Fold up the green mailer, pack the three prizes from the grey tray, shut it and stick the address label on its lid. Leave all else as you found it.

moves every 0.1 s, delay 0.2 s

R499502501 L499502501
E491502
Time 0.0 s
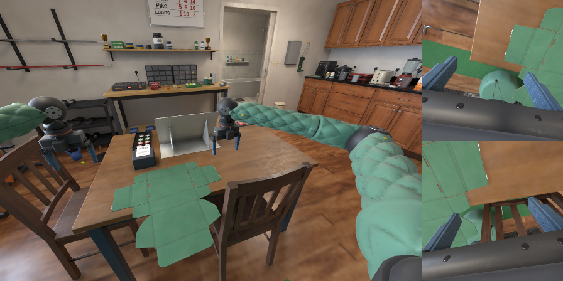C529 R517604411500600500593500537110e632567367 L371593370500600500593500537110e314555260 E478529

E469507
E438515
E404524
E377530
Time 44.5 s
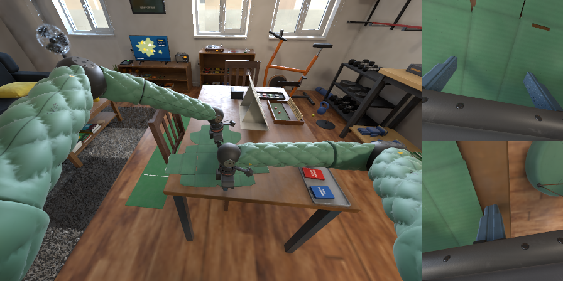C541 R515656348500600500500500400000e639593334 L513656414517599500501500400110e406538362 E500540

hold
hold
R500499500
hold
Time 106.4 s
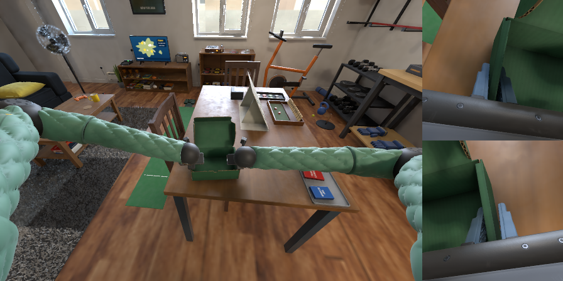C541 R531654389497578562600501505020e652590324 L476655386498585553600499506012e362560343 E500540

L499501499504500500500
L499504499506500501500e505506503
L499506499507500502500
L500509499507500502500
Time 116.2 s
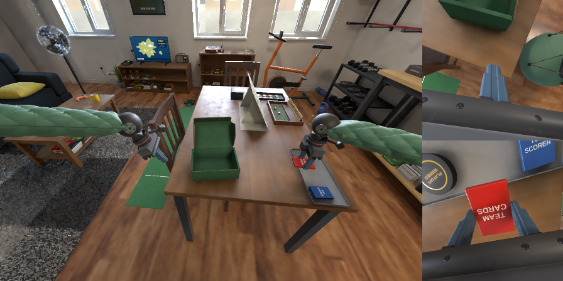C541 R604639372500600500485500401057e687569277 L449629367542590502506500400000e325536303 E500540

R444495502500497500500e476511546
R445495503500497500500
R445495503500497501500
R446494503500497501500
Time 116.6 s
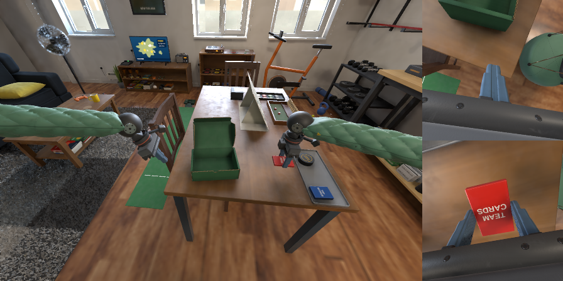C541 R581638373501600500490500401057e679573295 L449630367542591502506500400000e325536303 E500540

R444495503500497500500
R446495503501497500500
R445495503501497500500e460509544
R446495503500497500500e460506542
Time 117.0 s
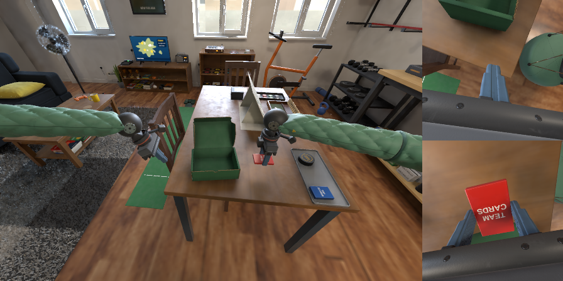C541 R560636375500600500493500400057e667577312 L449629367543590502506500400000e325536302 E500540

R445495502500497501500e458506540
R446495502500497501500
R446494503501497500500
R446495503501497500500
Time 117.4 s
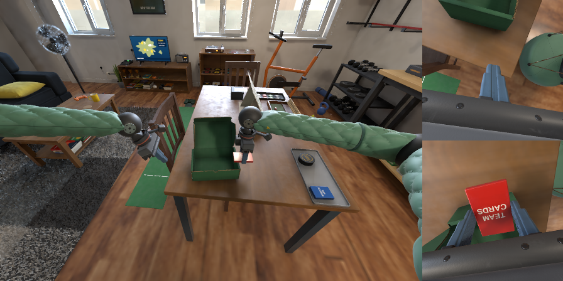C541 R534634376500600500498500400057e651580329 L449629366543590502506500400000e325536302 E500540

R445495503500497500500
R446496503500497501500
R449502503500497501500
R456511503
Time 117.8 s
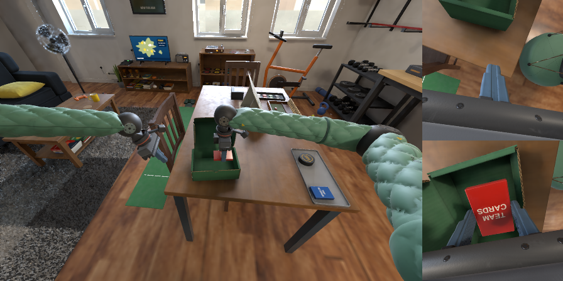C541 R510633378501600500503500400057e631582344 L449629366543590502506500400000e325536302 E500540

R472527503501498500500
R491539502501499500500
R501545501
R502542499
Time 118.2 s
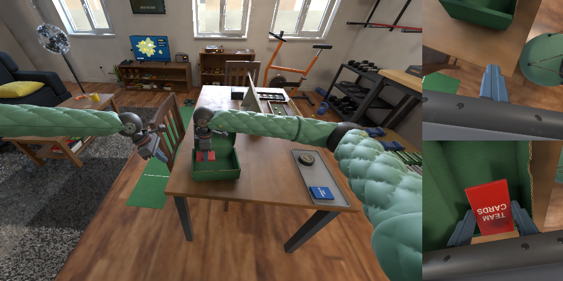C541 R492638380501600500506500400057e615586352 L450629366543590502506500400000e326536302 E500540

R501532499
R501520499
R501508499
hold
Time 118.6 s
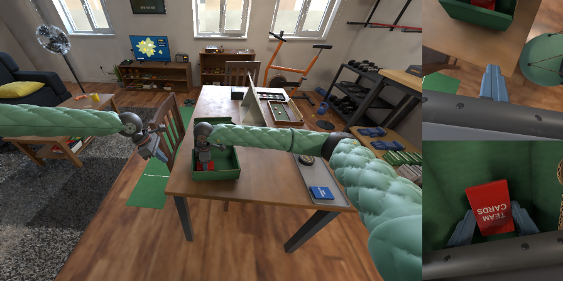C541 R492656380500600500506500400057e614595349 L450629366543590502506500400000e325536302 E500540

hold
hold
hold
hold
R503499499
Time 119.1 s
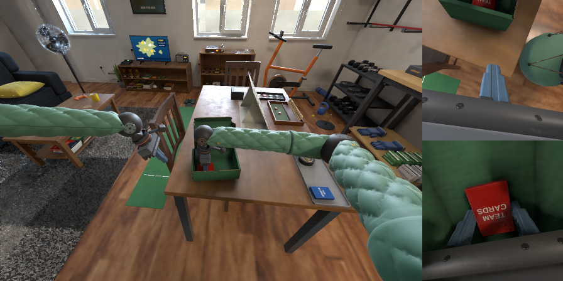C541 R492659380500600501506501400057e614596349 L450629366543590502506500400000e326536302 E500540

hold
hold
hold
R500498500500500500514
hold
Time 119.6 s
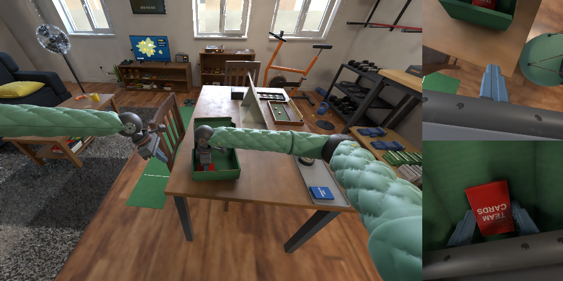C541 R493659380500600501506500400057e615596349 L450629366543590502506500400000e326536302 E500540

R501498499
hold
R501492499
R501472499
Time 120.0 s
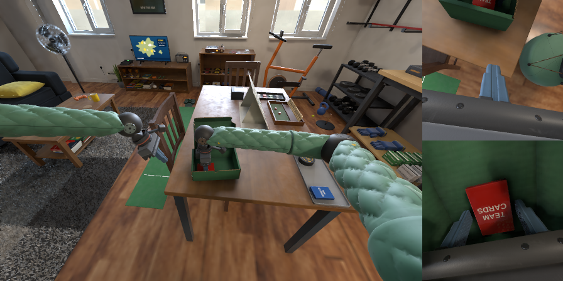C541 R493659380500600500506500400071e615596349 L450629366543590502506500400000e326536302 E500540

R501452499
R502443499
R508450497
R526469493e522483494
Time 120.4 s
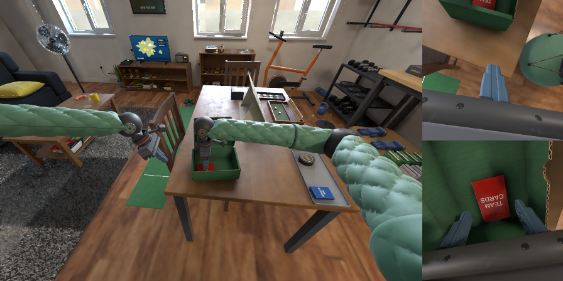C541 R493645380500600501506501400071e615591350 L450629366543590502506500400000e325536302 E500540

R544486488500501500500
R552496486
R554499485499502500500
R553501485
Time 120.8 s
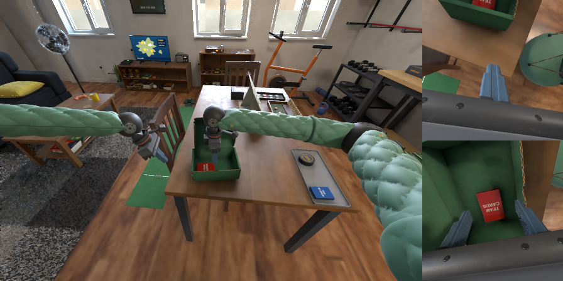C541 R506634377500600501505501400071e626583347 L450629366543590502506500400000e326536302 E500540

R553501485500501500500
R553500485500501500500
R554500484
R553500484500501500500e540492461
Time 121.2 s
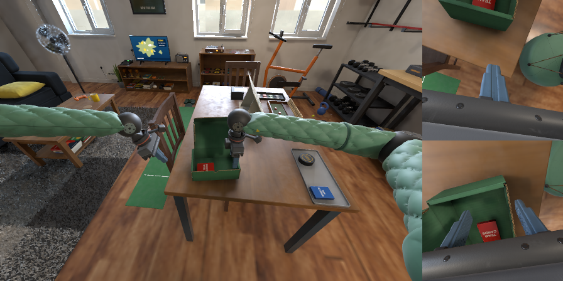C541 R528634371500600501504501400071e645582334 L449629366543590502506500400000e325536302 E500540

R554500485500502500500e538490459
R553500486e536490458
R555501485499501500500
R554500485499502499500
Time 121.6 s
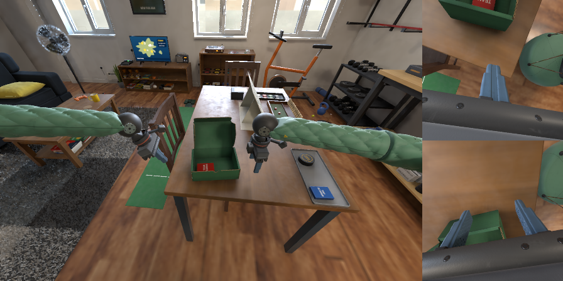C541 R550635365500600501502501400071e664578316 L449630366543590502506500400000e325536302 E500540

R552499485500502499503
R552500485
R552500485500501500500
R552500485
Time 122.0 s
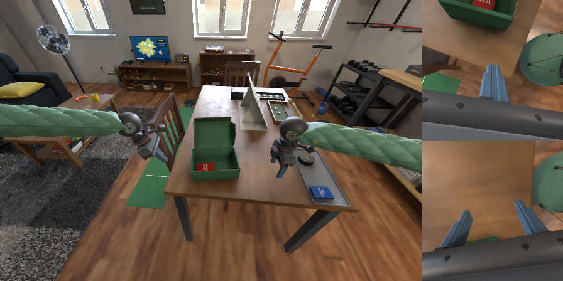C541 R573635359500600501500501400071e679573295 L449629367543590502506500400000e325536302 E500540

R552500486500501500500
R553500485500502500500
R553500485
R553500485500501499500
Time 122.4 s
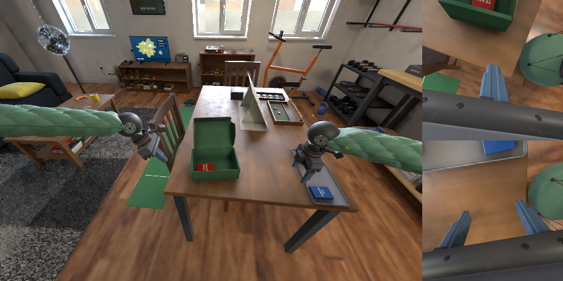C541 R596636353500600501498501400074e689567272 L449629367543590502506500400000e324536303 E500540

R550504486500501499500
R539517489500501500500
R527524492500501500500
R514517495
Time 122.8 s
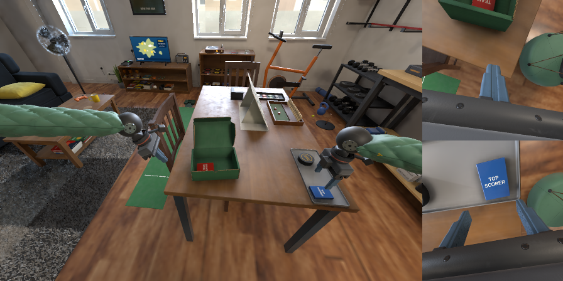C540 R618638347500600501496501400074e694560251 L449629367543590503506500400000e324536303 E500540

hold
hold
hold
hold
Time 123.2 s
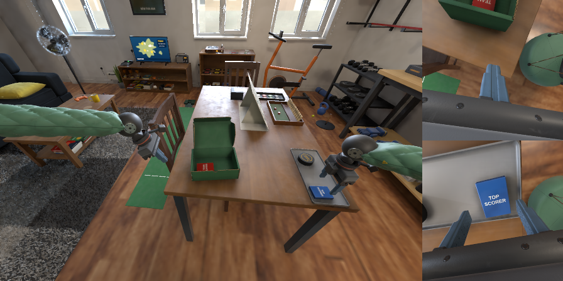C541 R623644346500600500496500400074e694559245 L449629367542591502506500400000e324536303 E500540

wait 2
R498498499
hold
R498498500
hold
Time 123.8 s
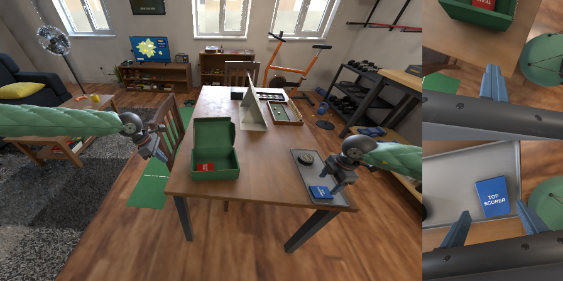C541 R623644346500600500496500400074e694559246 L449629367542591502506500400000e324536303 E500540

R499499499500500500497
R499509497
R499526496
R499533496
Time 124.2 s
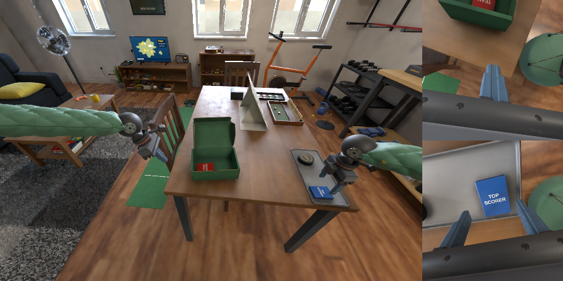C541 R622644346500600500496500400074e694559246 L449629367542591502506500400000e324536303 E500540

R499531498
R499520499500500500500
R499507499
hold
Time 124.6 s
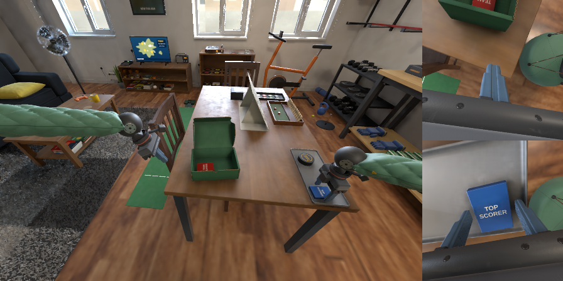C541 R622658345500600500496500400071e694562248 L449629367542591502506500400000e324536303 E500540

R499497499500500500495
hold
hold
R500499499500500499495
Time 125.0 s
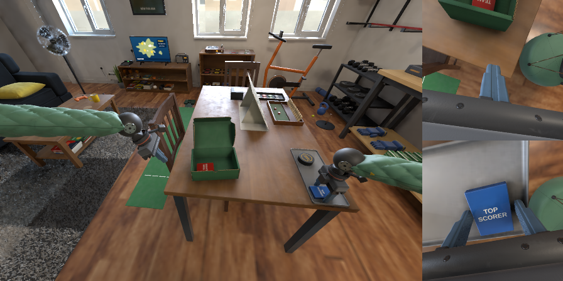C541 R622659345500600500496500400070e694563249 L449629367542590502506500400000e324536303 E500540

hold
R499498499500500500495
hold
R499498500500500500495
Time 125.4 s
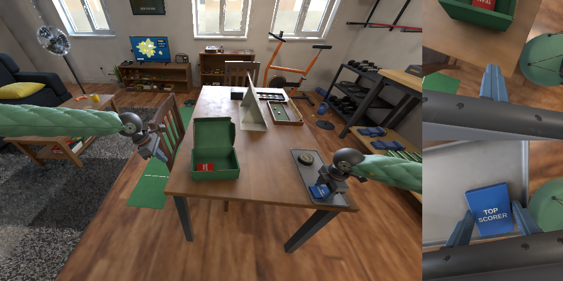C541 R622659345500600500496500400058e694563249 L449629367542591502506500400000e324536303 E500540

hold
hold
hold
R499485499
R499465499
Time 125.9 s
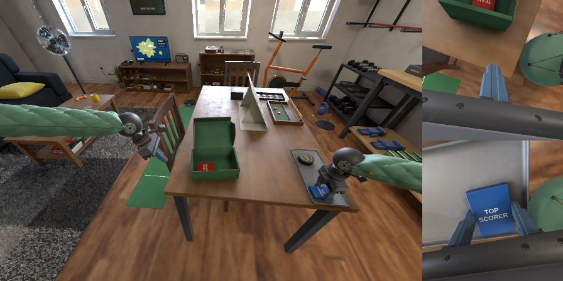C541 R622659345500600499496499400057e694563249 L449629367542591502506500400000e324536303 E500540

R499463499
R499480498
hold
hold
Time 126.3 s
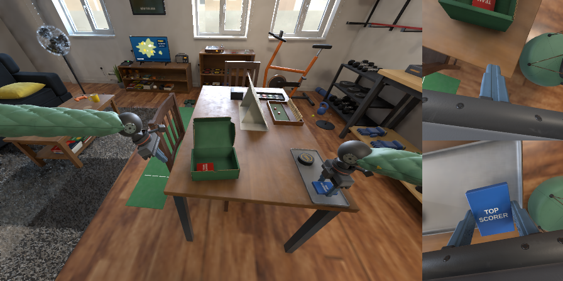C541 R622650345500600500496500400057e694560247 L449629367542591502506500400000e324536303 E500540

hold
hold
R488482502
R475470506501499500500e498503520
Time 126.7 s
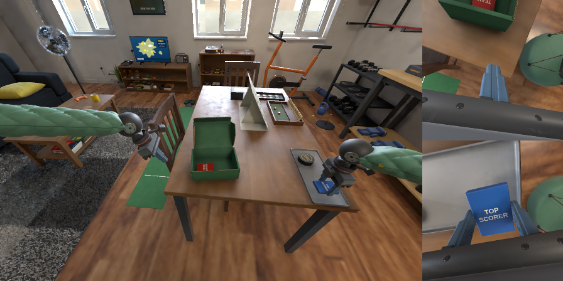C541 R622648345500600499496499400057e694560246 L449629367542591502506500400000e324536303 E500540

R461475510e494507536
R451487512500499500500
R447494513499499500500
R447496513500498500500
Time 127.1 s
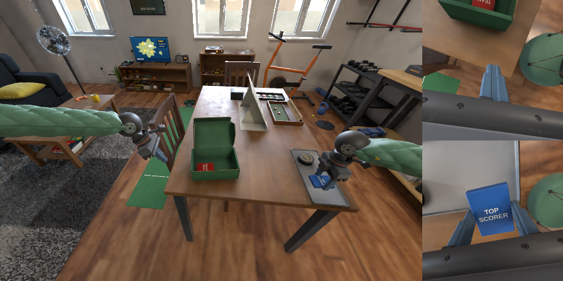C540 R613640348500600500496500400057e693561253 L449629367542591502506500400000e324536303 E500540

R447495513
R448495512500499500500 L499498498500500500500
R446494512500499500500
R446495513e473515556
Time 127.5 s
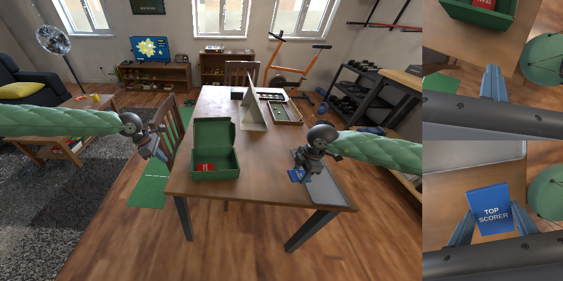C541 R591638353500600500498500400057e688568274 L449629367542591502506500400000e325536303 E500540

R446495513500498500500e471511556
R447495513
R448495513
R448494513501499501500
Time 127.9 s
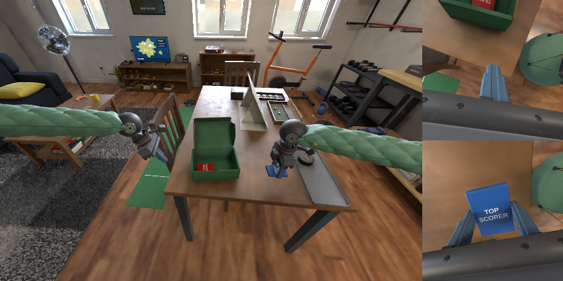C541 R568637359500600499500499400057e677574297 L449629367542591502506500400000e325536303 E500540

R449495512
R448495513501498500500
R447495514e455507546
R449495513500499500500e455505542
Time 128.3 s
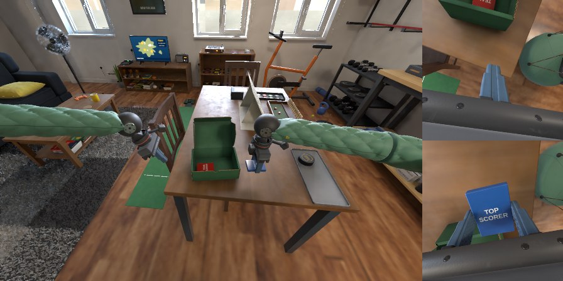C541 R546635365500600500502500400057e663579317 L449629367542591502506500400000e325536302 E500540

R449495512500499501500e454507538
R448495513e453507536
R449494513501499501500
R449495513501498500500
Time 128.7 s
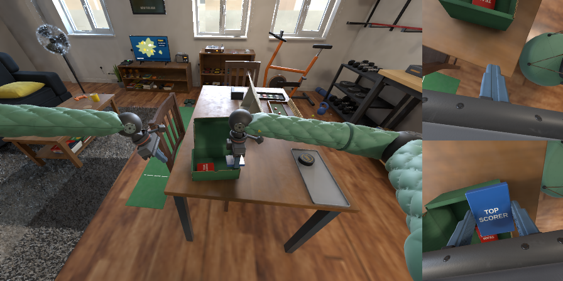C541 R524634371500600499504499400057e644581335 L449629366542591502506500400000e325536302 E500540

R449497513
R452502512500499500500
R467518510
R484535506
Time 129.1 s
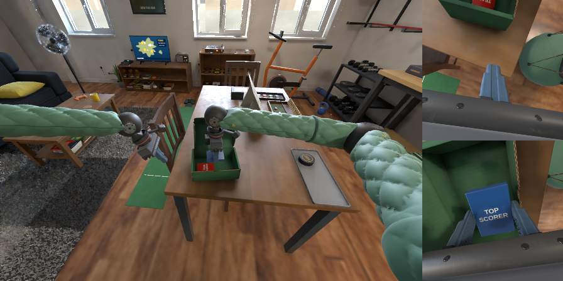C541 R504633376501600500506500400057e624583348 L449629366542590502506500400000e325536302 E500540

R496544502
R501541500
R501531499
R501520499
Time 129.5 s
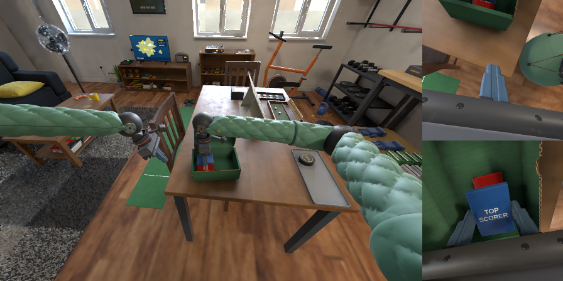C541 R492646380501600499506499400057e615590351 L450629366543590502506500400000e326536302 E500540

R501508499
R501501499 L501499499
hold
hold
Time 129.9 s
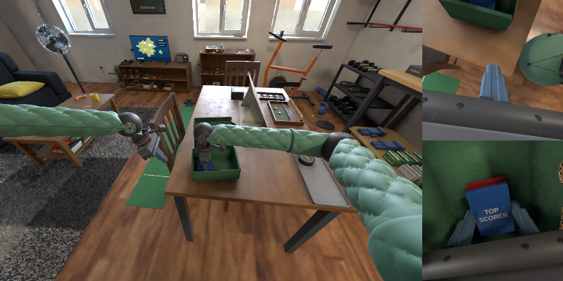C541 R492656380500600500506500400057e614595349 L449629366543590502506500400000e326536302 E500540

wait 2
R502499499
hold
R502498499
hold
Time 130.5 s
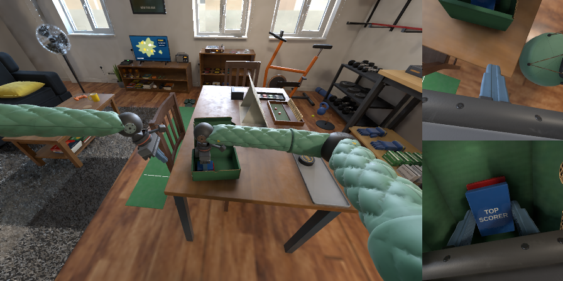C541 R492656380500600500506500400057e614595349 L450629366543590502506500400000e326536302 E500540

hold
hold
R501499499500500500514
hold
hold
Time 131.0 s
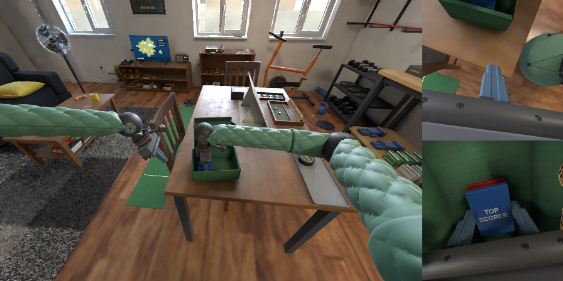C541 R493656380500600500506500400057e615595349 L450629366543590502506500400000e326536302 E500540

hold
R501486499
R500463499
R504448500
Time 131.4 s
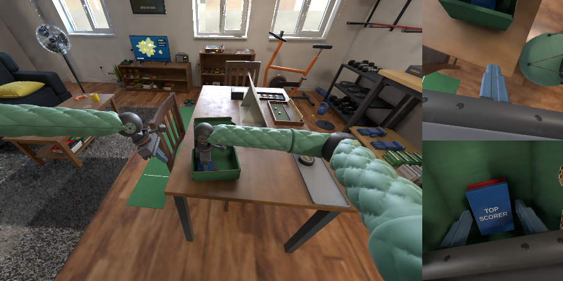C541 R493656380500600500506500400071e615595349 L450629366543590502506500400000e326536302 E500540

R511446500
R524453502500499500507
R538463503
R547472504500499500512
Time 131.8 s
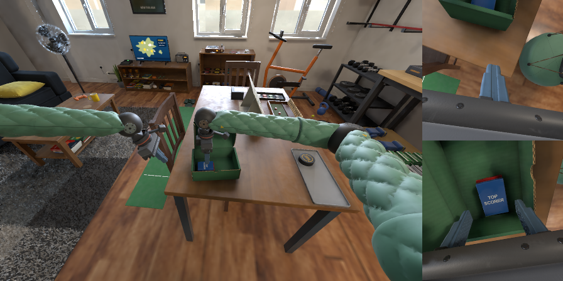C541 R496635380500600500506500400071e617586351 L450629366543590502506500400000e326536302 E500540

R551473505500499500500e539482481
R551476505500499500505
R552481504499499500500
R555487505499499500505
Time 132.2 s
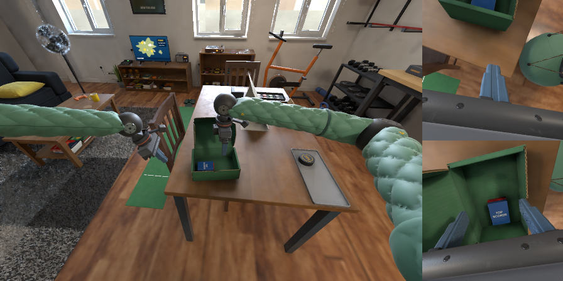C541 R515623383500600500508500400088e633577344 L449629366542590502506500400000e325536302 E500540

R556494505500499500500
R557502505500498500500
R557507505
R556509506500499499500
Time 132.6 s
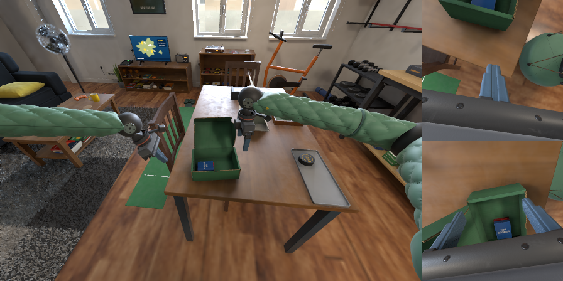C541 R538619385500600500510500400093e650573332 L449629366543590502506500400000e325536302 E500540

R555510506e528496470
R556511505500499500500
R554509504500498500500
R554509505500498500503
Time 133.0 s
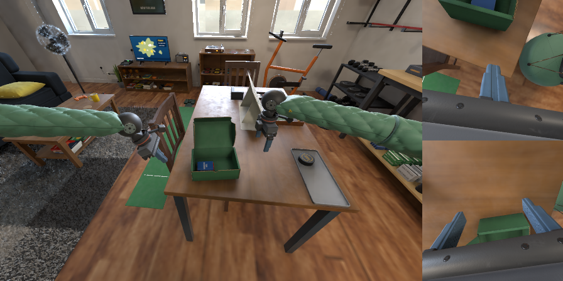C541 R562623388500600500512500401093e664571317 L449629366543590502506500400000e325536302 E500540

R554510505
R556510505
R555510505500499500500
R555510505e514496476
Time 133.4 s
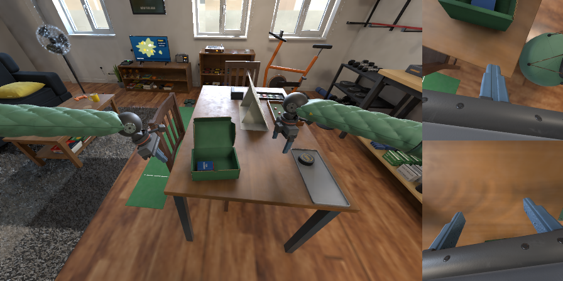C541 R585628390500600499514499401096e674571303 L449629367542591502506500400000e325536302 E500540

R556510505501499499500
R555509505501498499500
R554509505
R549516505500499500500
